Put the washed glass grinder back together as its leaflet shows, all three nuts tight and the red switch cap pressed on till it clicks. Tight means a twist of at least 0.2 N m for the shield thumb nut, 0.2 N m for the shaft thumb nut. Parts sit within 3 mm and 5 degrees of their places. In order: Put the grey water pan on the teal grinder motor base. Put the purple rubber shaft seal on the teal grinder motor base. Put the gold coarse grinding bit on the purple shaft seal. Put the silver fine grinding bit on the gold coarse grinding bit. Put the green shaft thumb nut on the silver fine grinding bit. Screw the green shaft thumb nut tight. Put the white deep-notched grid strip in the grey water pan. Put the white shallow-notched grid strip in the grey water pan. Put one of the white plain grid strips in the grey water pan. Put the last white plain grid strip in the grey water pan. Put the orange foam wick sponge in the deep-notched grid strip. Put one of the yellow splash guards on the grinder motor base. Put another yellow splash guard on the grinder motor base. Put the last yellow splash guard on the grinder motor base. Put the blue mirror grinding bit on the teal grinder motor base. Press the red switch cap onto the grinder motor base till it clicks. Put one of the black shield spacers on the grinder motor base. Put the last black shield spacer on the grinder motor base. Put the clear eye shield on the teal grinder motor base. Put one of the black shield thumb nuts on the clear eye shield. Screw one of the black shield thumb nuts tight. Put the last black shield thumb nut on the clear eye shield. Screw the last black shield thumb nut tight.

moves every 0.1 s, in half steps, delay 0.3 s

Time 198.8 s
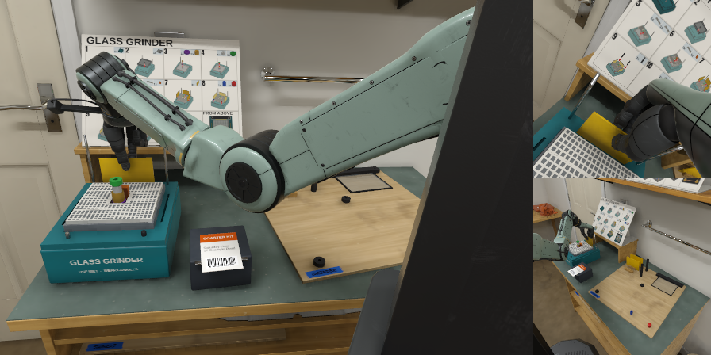C526 R420584437499600507485493599000t520547648i531564649m509564649r487551567e501550360

Rt500503499i500499499m500498499r500501500
Rt500499500i500500499m500501500r500499500
Ri500501500r500499500
Rm500501500
R502500499500502500500t500499500i500501500m500501500
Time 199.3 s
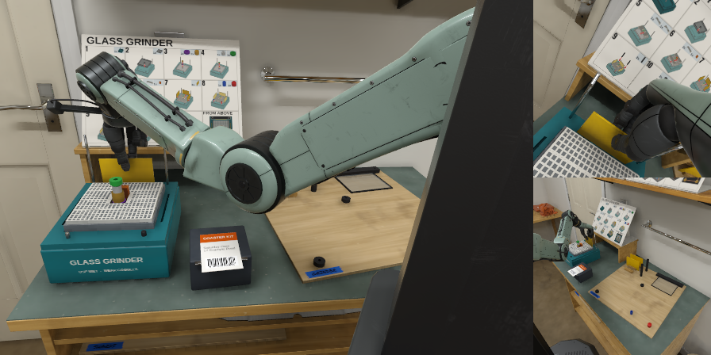C526 R420584437499600507485493599000t520545648i531565649m509564649r487551567e501551360

R502500499500504500500i500501500m500502500
Rm500501500
Ri500502500m500501500r500500501
Ri500502500m500502500r500498506
Ri500502500r500497507
